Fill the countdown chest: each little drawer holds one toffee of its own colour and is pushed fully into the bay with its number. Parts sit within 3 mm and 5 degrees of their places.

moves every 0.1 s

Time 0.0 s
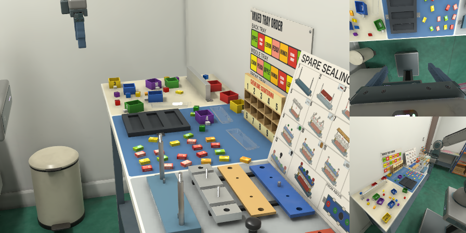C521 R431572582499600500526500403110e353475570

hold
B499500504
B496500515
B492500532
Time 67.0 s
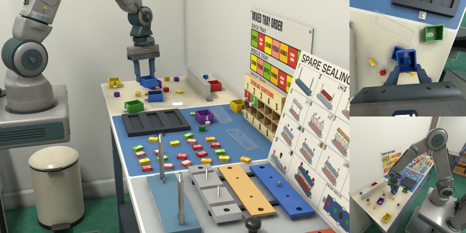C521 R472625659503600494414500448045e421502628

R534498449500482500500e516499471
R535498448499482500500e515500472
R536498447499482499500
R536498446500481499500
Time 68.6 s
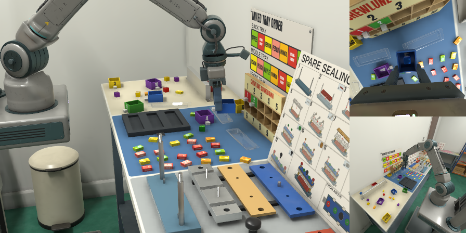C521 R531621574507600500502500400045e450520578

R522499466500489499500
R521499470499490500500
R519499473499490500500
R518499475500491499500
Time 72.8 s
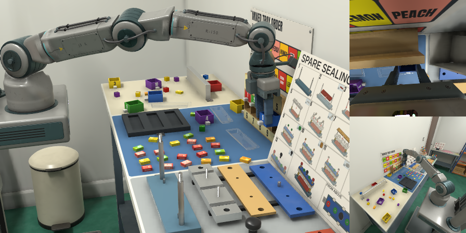C521 R561623550507600502525501403045e472564569

R505500502499500501500e512543512
Re507530509
hold
hold
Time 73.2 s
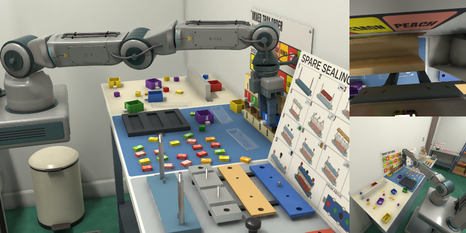C521 R563623551506600501525500403045e475575573

hold
R502500501501499499500e498495498
R503501502e497492497
R504501502500499498500e500497501
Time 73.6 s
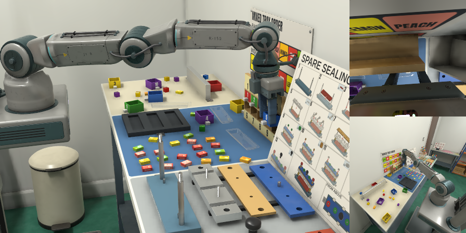C521 R563623551507600502526500403045e474574572

R504501503e501505503
R503501503500500499500
R502501503501500499510
R501501502501499500508
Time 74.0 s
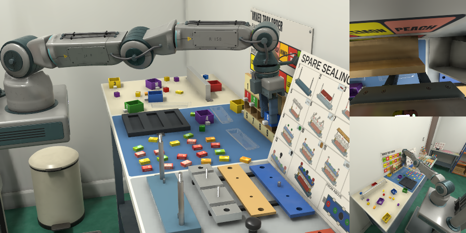C521 R564623551509600503526500403055e475575573

R501500502500499500500
R500499499
hold
R497500497e492473490
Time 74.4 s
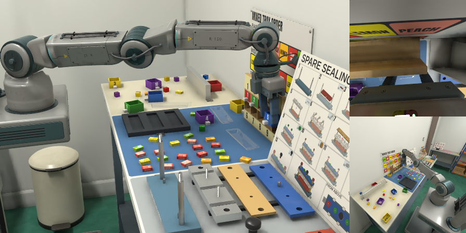C521 R564623552509600503527500404053e475575573

R491500496e486451484
R486498495
R490499497
R496500500
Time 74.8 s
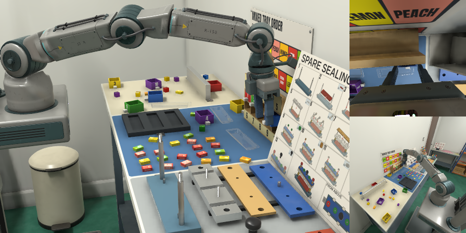C521 R560623550509600502527500404053e470558568

hold
R500499500
hold
R500500500500500500469
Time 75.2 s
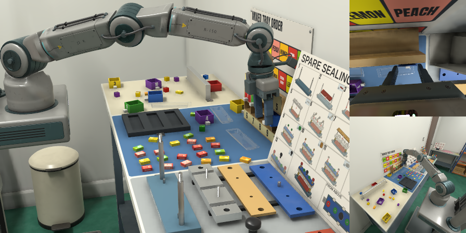C521 R560623550509600503527500404053e469558567

R500500500
hold
hold
R501501500501500498500
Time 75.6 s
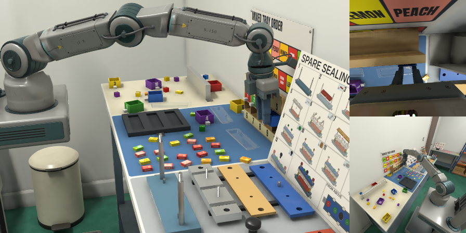C521 R560623550509600503527500404022e469558567

R501503500501500494500
R500505500502500492500
R499504500502500492500
R501503501502500494500
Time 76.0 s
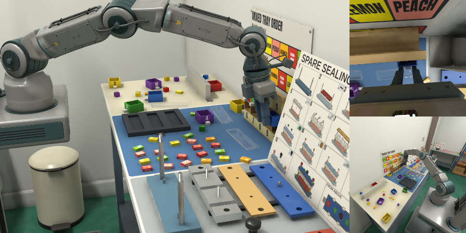C521 R560625550518598505527500404022e465550564

R503501501
R504500501
R505500501
R505500501
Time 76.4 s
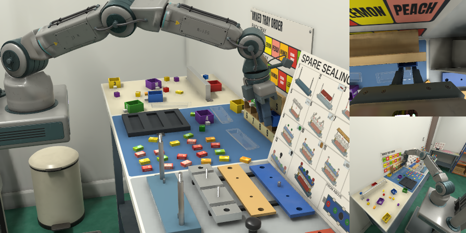C521 R562625551520598506527500404022e465550564

R505500501
R504501502
R504500502
R504500501
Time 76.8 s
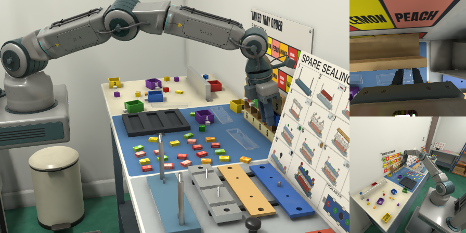C521 R564625551520598506527500404022e467553565

R505500501
R505500501
R505500501
R504500501
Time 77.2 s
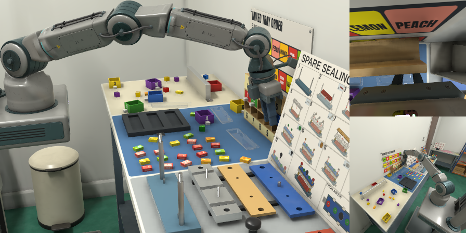C521 R566625552520598506527500404022e468556566

R504500501
R503500501
hold
hold
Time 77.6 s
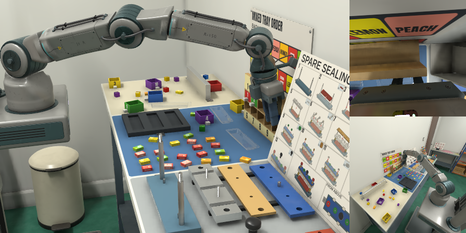C521 R567625552520598506527500404022e469558566

hold
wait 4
R489500500
R478500502
R469498515
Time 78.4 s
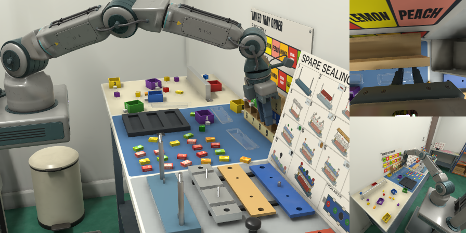C521 R561625552521598506526500404023e466551565

R467500533500500501500
R465500551500499502500
R462501559499498502500
R461501562500498502500
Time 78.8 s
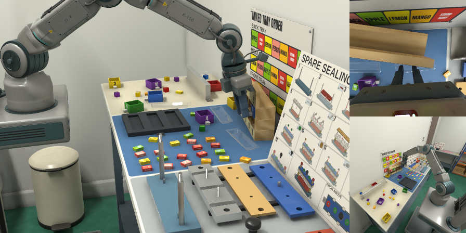C521 R546625571519598504527499404023e457531570

R462501562500498502500
R465501563500498503500
R467502564500498503500
R471501567500497503500e492484529
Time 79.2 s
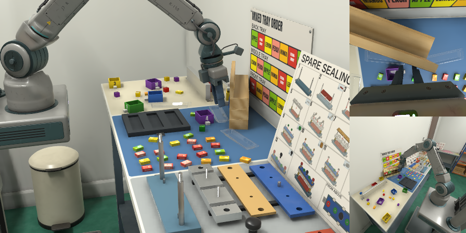C521 R531626596517599504529499404022e450519582

R474501567500497503503e494489529
R476500565499497504500e496492531
R477500565499497504500
R478500566499497503500
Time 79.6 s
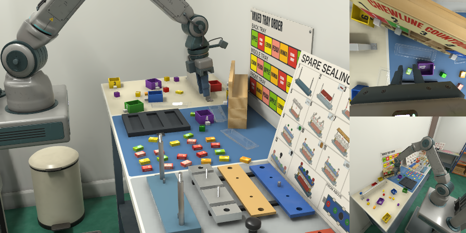C521 R521626623512599503534499406026e448515595

R477500565499497503500
R477500565499497503500
R477500565500497504500
R478500565500497504500
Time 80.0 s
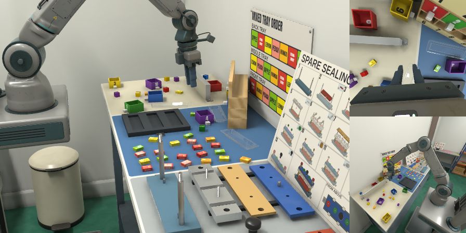C521 R511626649507600502538499407026e447515609

R479500565499497503503
R481500567499497503500
R485500567500497502500
R490500567500498502500
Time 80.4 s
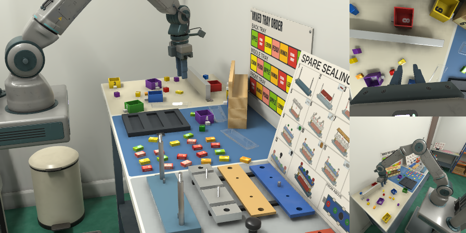C521 R503626677504600501541499409029e447519624

R494500568500498502500
R497502569e509530538
R498504567500499501500
R496506561500499501500
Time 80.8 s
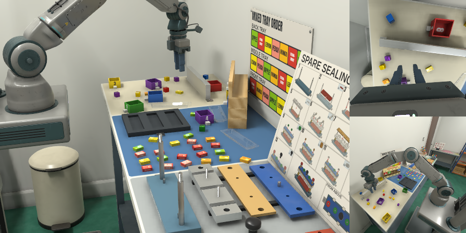C521 R501627704501600500543500410029e450530640

R494507552500499501500
R493508538500499501500
R495507525
R497504513
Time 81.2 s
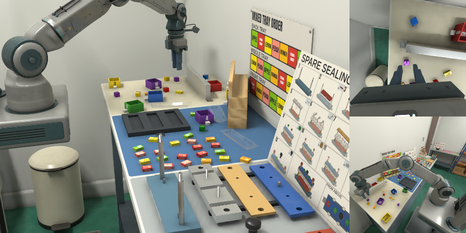C521 R499630719500600500544500410029e450541651

hold
hold
hold
hold
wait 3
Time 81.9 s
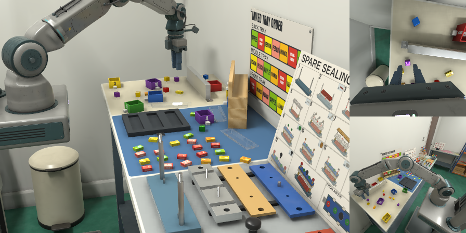C521 R498630719500600500544500410029e449542652

hold
R498513499500499500500
R497525499
R497528499
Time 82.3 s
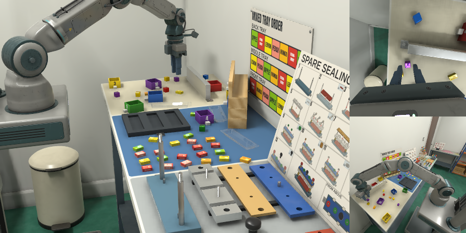C521 R498636719500600500545500410029e450543653

R499521499
R500511499
hold
hold
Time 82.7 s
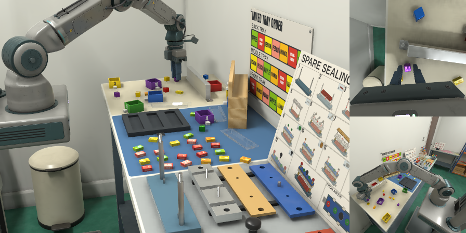C521 R498640719500600500545500410029e451546653

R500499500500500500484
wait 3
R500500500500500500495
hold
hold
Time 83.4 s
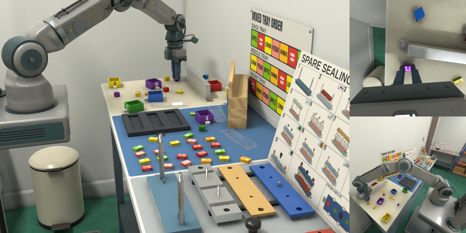C521 R498640719500600500545500410017e451546653

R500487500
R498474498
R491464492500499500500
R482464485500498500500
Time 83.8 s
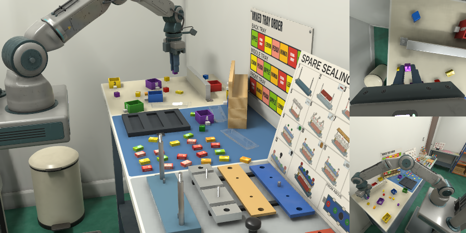C521 R495630717500600500545500411018e449540651

R471472476500497500500
R462484468500497500500
R462496466500497500500e483463474
R466503470500497501500e487473479
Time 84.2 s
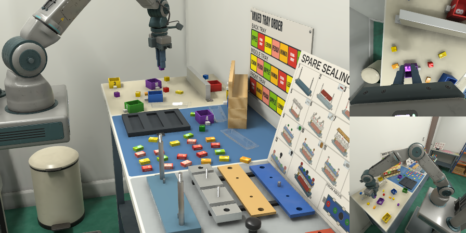C521 R481624704501600501549500413017e441522641

R475507478499498501500e492484487
R483507486
R491505493
R497502497500499500500
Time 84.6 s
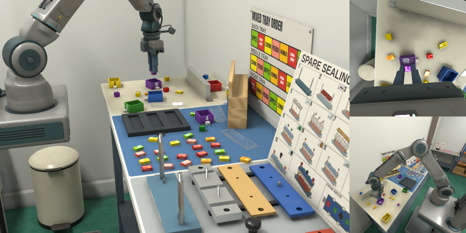C521 R475627699500600500550500414017e439517637

hold
hold
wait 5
R498509499
R497518499
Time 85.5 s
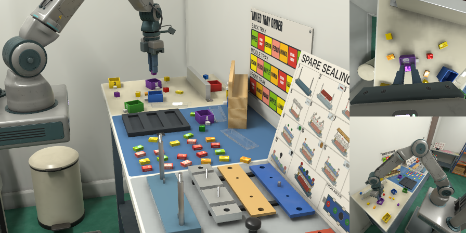C521 R475627699501600500551500414017e439518637

R497525499
R499526499
R500521500
R500514500
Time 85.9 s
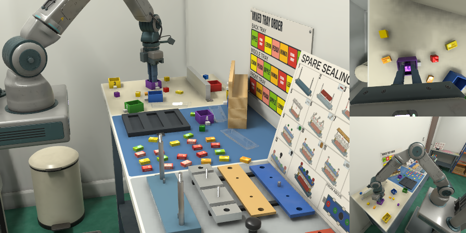C521 R474637698500600500551500414017e441522640

R500506500
R500502500500500500510
R500500500500500500505
hold
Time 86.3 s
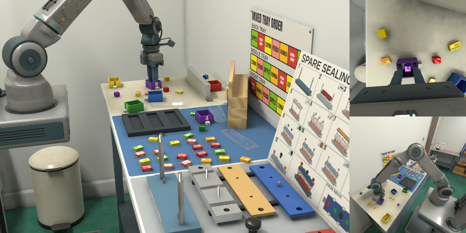C521 R474639699500600500551500414027e442523641

hold
hold
hold
R500489499501497501500
R501481498501493501500
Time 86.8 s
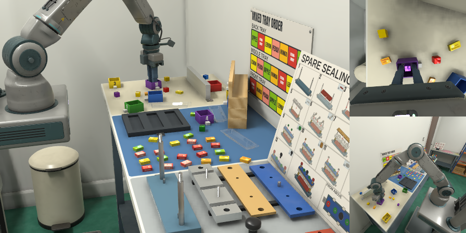C521 R474638699500600500552500415022e442522640

R502482496503484501500
R503490494504475501500
R504496492505468502500
R505498492506465501517
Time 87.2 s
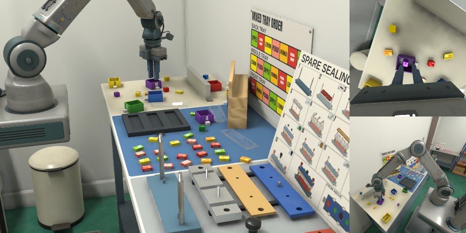C521 R475633696497600505577505436022e445520632

R505499492507465501500
R505499492508464500506
R505498491508464499500
R504498491508464498505
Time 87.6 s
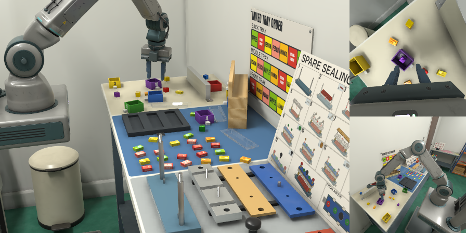C521 R478632693492599513598510483045e451522621

R504499492509465498500
R505499492509465497505
R505499493509469497500e516514471
R503499494507473496500e513513475
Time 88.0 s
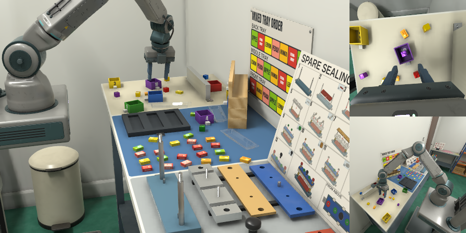C521 R480632690488597521595505532055e458527610

R502500495506480497500e509510482
R501500497504487498500e505506489
R501499499502494499500
hold
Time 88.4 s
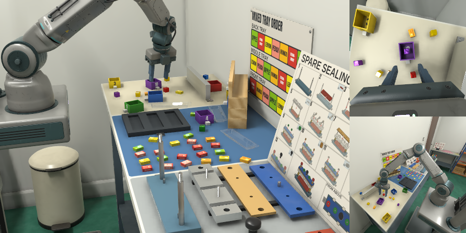C521 R480632689486596524586500551055e461529604

hold
hold
hold
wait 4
R499513502500499500470
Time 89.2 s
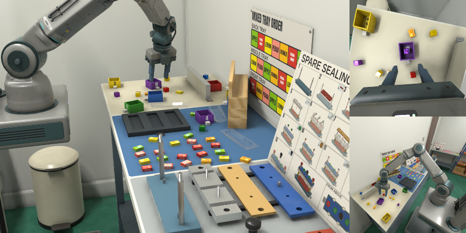C521 R480632689486596524586500551055e461529604

R498526504
R498529505
R498520504
R498510502
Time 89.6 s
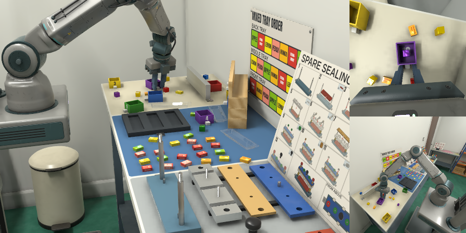C521 R480642690486596524586500552025e464535608

hold
hold
R500500500500500500495
hold
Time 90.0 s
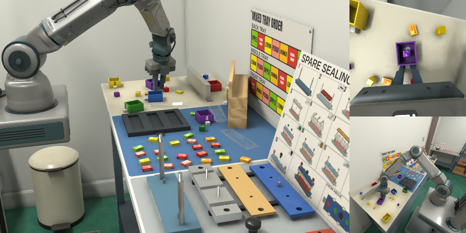C521 R479642691486596524586500552020e464535609

R500500500500500500497
hold
R500499500500500500496
hold
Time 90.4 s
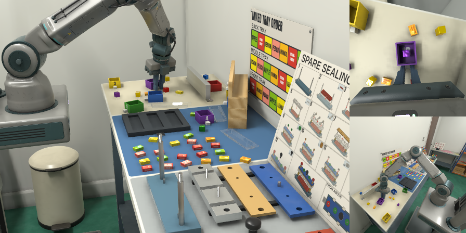C521 R480642691486596524586500552014e464535609

R500500500500500500493
hold
hold
hold
R500490500
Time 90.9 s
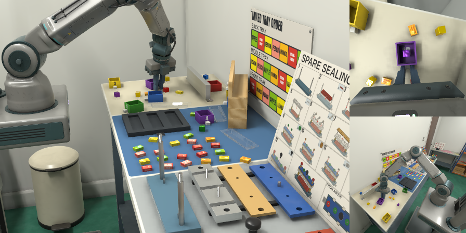C521 R479642691486596524586500552013e464535609

R501479499500501500500
R504471492500503500500
R508470481500507500500
R514473465500513500500
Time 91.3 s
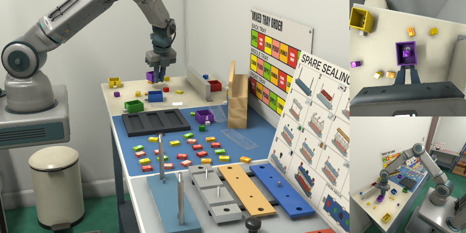C521 R481632687487596524588500547013e460529604

R520478451500518501500
R524486441500521501500
R526493437500523500500
R526497436500524500500
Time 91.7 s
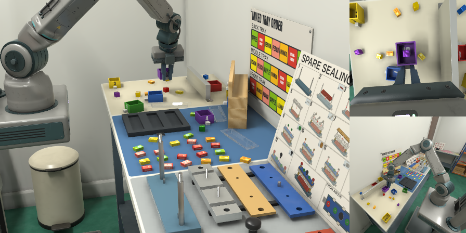C521 R491626665494596527598500520013e452520589

R527499436500524500500e484491467
R527500436500524500500e486494469
R527500435500524500500
R526499436500524500500
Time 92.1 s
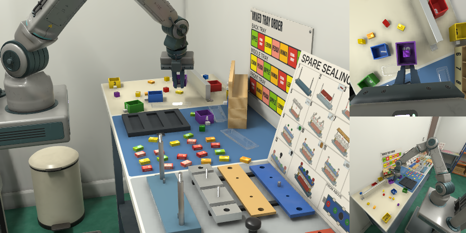C521 R502625639504596528599500486013e446517576

R525499438500523500500
R524499441499522500500
R523499445499520500500
R521500450500519500500
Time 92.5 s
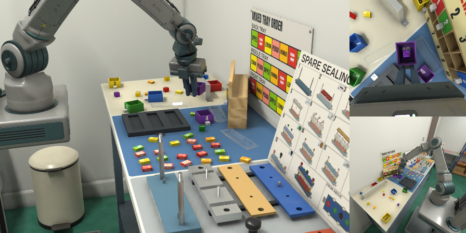C521 R513625615512596525590500456013e442516569

R519500453500518500500
R518500456499516500500
R517499459499515500500
R516500460500515500500
